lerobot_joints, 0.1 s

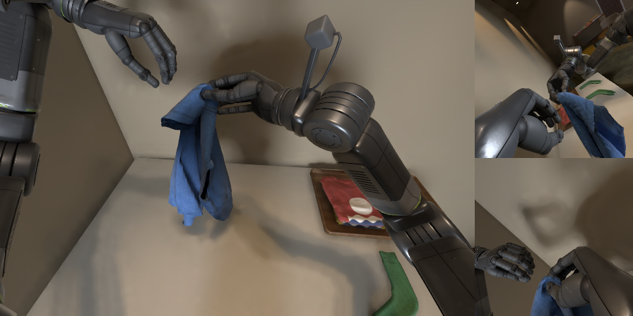R joints 62 18 -41 121 43 -61 110, 427 96 1332, -2 98 -17, 100 2 0, 0, tips 16 45 122, 22 59 126, 4 58 125, -12 52 122, -27 54 109. L joints 84 39 -29 78 115 -102 -34, 449 196 1348, 2 -34 -94, -4 94 -34, 10, tips 15 -35 124, 21 -59 125, 4 -60 125, -13 -60 122, -28 -61 109. Torso joints 391. Base. Head 6 41. Camera 77 10 1490, 75 7 -66, 10 -100 0
{"right_j1.pos": 62.0, "right_j2.pos": 18.3, "right_j3.pos": -41.3, "right_j4.pos": 120.9, "right_j5.pos": 43.4, "right_j6.pos": -61.4, "right_j7.pos": 110.3, "right_grip.pos": 0, "right_thumb_x.pos": 16.2, "right_thumb_y.pos": 44.7, "right_thumb_z.pos": 121.9, "right_index_x.pos": 21.5, "right_index_y.pos": 59.2, "right_index_z.pos": 126.2, "right_middle_x.pos": 4.0, "right_middle_y.pos": 57.6, "right_middle_z.pos": 124.6, "right_ring_x.pos": -12.0, "right_ring_y.pos": 52.4, "right_ring_z.pos": 122.0, "right_little_x.pos": -27.2, "right_little_y.pos": 54.0, "right_little_z.pos": 109.2, "left_j1.pos": 83.9, "left_j2.pos": 38.6, "left_j3.pos": -29.4, "left_j4.pos": 77.7, "left_j5.pos": 114.8, "left_j6.pos": -101.9, "left_j7.pos": -33.8, "left_grip.pos": 11, "left_thumb_x.pos": 15.1, "left_thumb_y.pos": -34.6, "left_thumb_z.pos": 124.0, "left_index_x.pos": 20.9, "left_index_y.pos": -59.4, "left_index_z.pos": 125.3, "left_middle_x.pos": 4.1, "left_middle_y.pos": -60.0, "left_middle_z.pos": 125.0, "left_ring_x.pos": -12.7, "left_ring_y.pos": -60.0, "left_ring_z.pos": 121.9, "left_little_x.pos": -27.8, "left_little_y.pos": -61.5, "left_little_z.pos": 109.0, "t1.pos": 390.7, "forward.pos": 0.0, "left.pos": 0.0, "turn_left.pos": 0.0, "pan.pos": 5.6, "tilt.pos": 41.4}

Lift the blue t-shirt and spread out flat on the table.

{"right_j1.pos": 62.0, "right_j2.pos": 18.3, "right_j3.pos": -41.2, "right_j4.pos": 120.9, "right_j5.pos": 43.4, "right_j6.pos": -61.4, "right_j7.pos": 110.3, "right_grip.pos": 0, "right_thumb_x.pos": 17.4, "right_thumb_y.pos": 61.3, "right_thumb_z.pos": 114.4, "right_index_x.pos": 20.1, "right_index_y.pos": 42.9, "right_index_z.pos": 119.8, "right_middle_x.pos": 4.6, "right_middle_y.pos": 52.6, "right_middle_z.pos": 122.5, "right_ring_x.pos": -12.0, "right_ring_y.pos": 52.7, "right_ring_z.pos": 122.0, "right_little_x.pos": -27.1, "right_little_y.pos": 54.0, "right_little_z.pos": 109.2, "left_j1.pos": 84.0, "left_j2.pos": 38.5, "left_j3.pos": -29.5, "left_j4.pos": 77.8, "left_j5.pos": 114.8, "left_j6.pos": -101.9, "left_j7.pos": -33.6, "left_grip.pos": 19, "left_thumb_x.pos": 15.1, "left_thumb_y.pos": -28.6, "left_thumb_z.pos": 124.0, "left_index_x.pos": 20.9, "left_index_y.pos": -65.4, "left_index_z.pos": 125.3, "left_middle_x.pos": 4.1, "left_middle_y.pos": -65.0, "left_middle_z.pos": 125.0, "left_ring_x.pos": -12.7, "left_ring_y.pos": -66.0, "left_ring_z.pos": 121.9, "left_little_x.pos": -27.9, "left_little_y.pos": -67.5, "left_little_z.pos": 109.0, "t1.pos": 390.7, "forward.pos": 0.2, "left.pos": -0.2, "turn_left.pos": 0.0, "pan.pos": 5.7, "tilt.pos": 41.4}
